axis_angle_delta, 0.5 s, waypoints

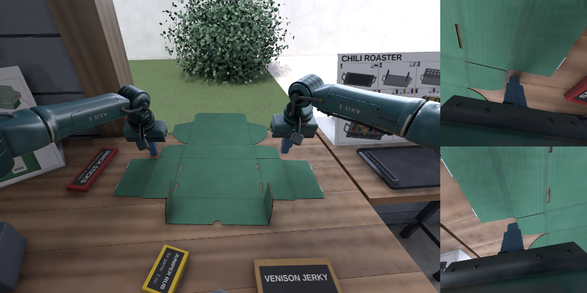R 620 -198 47, 21 0 -98, 1 100 0, 0. L 650 214 14, 23 1 -97, 0 100 1, 0. Base. Camera 116 0 448, 79 0 -61, 0 -100 0

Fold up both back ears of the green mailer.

right position: 2.8 -1.4 -3.4; rotation: -0.22 -0.97 -0.01 2.2
left position: 0.0 -0.8 -0.2; rotation: -0.02 -0.98 0.21 0.2
base: 0.0 0.0 0.0
